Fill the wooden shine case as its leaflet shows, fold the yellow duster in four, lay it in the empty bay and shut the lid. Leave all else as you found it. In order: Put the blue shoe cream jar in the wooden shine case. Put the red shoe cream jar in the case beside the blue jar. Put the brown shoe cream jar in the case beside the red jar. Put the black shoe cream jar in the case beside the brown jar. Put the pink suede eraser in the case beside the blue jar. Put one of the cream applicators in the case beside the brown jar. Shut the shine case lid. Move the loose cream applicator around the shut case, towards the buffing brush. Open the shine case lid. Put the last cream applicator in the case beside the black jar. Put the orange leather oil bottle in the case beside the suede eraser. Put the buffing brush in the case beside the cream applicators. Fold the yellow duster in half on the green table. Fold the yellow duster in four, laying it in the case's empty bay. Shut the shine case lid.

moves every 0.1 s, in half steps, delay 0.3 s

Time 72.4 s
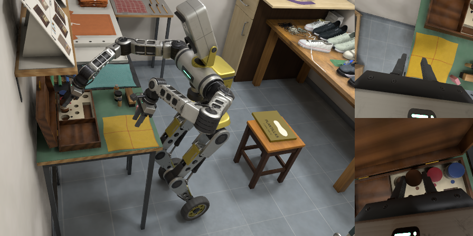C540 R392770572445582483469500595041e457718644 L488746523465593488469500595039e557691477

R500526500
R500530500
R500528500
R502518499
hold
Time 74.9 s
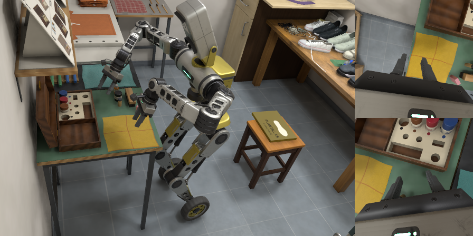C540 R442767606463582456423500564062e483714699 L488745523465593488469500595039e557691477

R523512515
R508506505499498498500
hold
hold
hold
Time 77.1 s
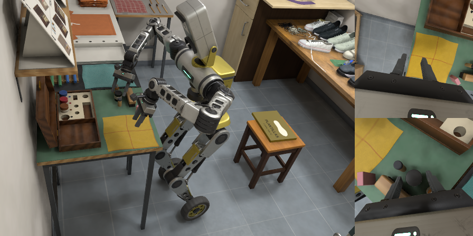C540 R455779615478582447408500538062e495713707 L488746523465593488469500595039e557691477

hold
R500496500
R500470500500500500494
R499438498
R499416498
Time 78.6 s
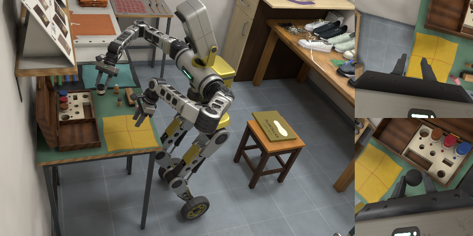C540 R430757590475582449410500544041e471712686 L488745523465593488469500595039e557690477

R412502417499508503500e460494395
R412502417499508503500
R418508421499508503500
R438530440500506500500
R457554463501504502500
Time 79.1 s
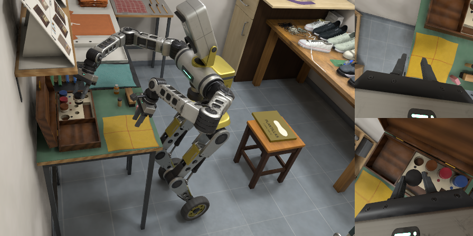C540 R407757568471582451414500551041e458712657 L488746523465593488469500595039e557690477

R477562483
R490556497
R497534503
R501514502
hold
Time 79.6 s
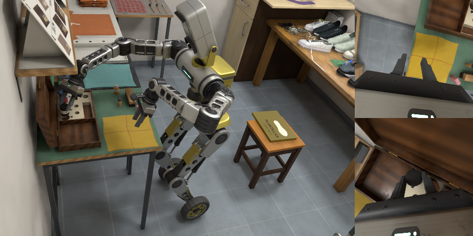C540 R397769558470582452415500553041e457718642 L488746523465593488469500595039e557690477

R501500502
hold
hold
hold
R500514500
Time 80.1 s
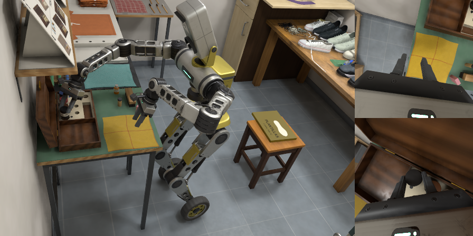C540 R397770558469582452415500553041e457719642 L488746523465593488469500595039e557690477

R500528500
R500534500
R500528500
R500516500
hold
hold
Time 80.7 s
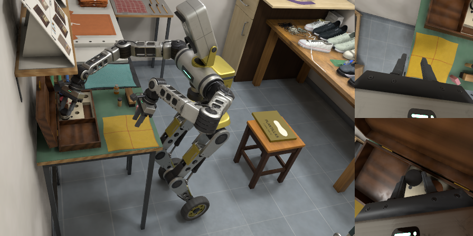C540 R397776558469582452415500553041e458722641 L488746523465593488469500595039e557690477

R500502500500500500510
R500502500500500500505
hold
hold
R502484499
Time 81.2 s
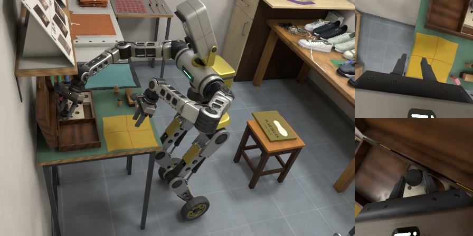C540 R397777558469582452415500553049e458723641 L488746523465593488469500595039e557690477

R503458501
R516446509499508498500
R543456518501522497500
R571478532505536496500e503480554
R596492542508548493500e504490552
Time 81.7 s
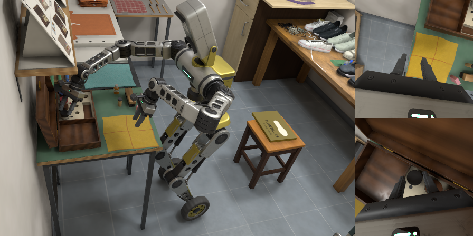C540 R399770559469582452417500555046e457719644 L488746523465593488469500595039e557690477

R609500548507554491514
R614502550505556492500
R616498549505558492500
R618504551505558490500
R618504551504558488500
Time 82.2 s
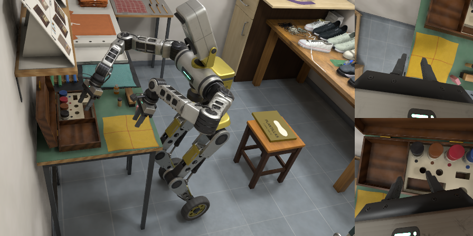C540 R424767570457586473447500585060e458715656 L488745523465593488469500595039e558691477

R620504550504558488500
R622504549502558489500
R623502547500556489500e495494463
R623502547500556487500e494466455
R621504547500556487500e497446450 Le498498501
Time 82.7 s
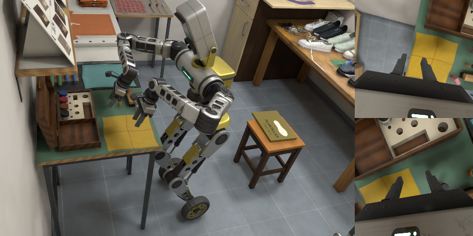C540 R456767583457590498499501600060e458717653 L488746523465593488469500595039e558691477

R607508542500550489500e501450449
R577510531501536491500e501470461
R547512519502522493500
R522508507
hold
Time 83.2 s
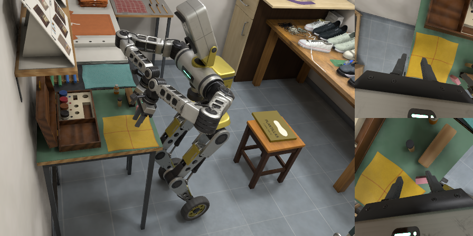C540 R485768594467593514543501590060e457706641 L489745523465593488469500595039e557690477

hold
hold
hold
R500516500
R500534500
R498542501
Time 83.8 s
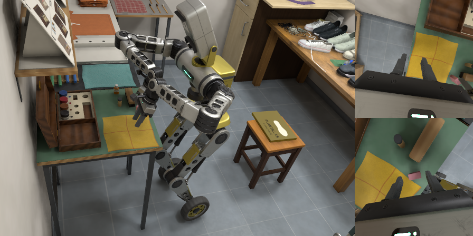C540 R488769595470594516546500589060e457707640 L488746523465593488469500595039e557690477

R497540499
R500536500500498500500
R500530500
R500518500
R500506500500500500475
